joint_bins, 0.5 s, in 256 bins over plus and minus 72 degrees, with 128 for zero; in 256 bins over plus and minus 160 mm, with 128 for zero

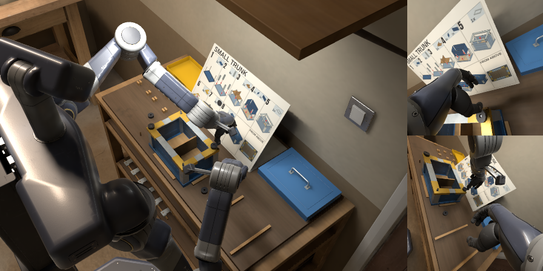R joints 52 38 -56 123 50 -99 -3, 412 -148 218, 0 0 -100, 77 63 0, 34, tips 15 22 124, 23 71 126, 7 72 125, -10 40 66, -21 39 59. L joints 11 99 -121 84 62 -63 104, 565 54 140, 0 0 -100, -96 -29 0, 45, tips 12 -20 124, 24 -80 125, 6 -80 125, -10 -40 66, -21 -39 60. Torso joints 653. Base. Camera -33 -647 1222, 38 53 -76, 81 -59 0

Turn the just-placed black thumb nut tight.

128 128 128 128 128 128 128 91 128 128 128 128 128 128 128 128 128 128 128 128 128 128 128 128 129 128 136 127 123 137 147 130 132 128 128 128 128 128 128 128 128 128 128 128 128 128 128 128 128 128
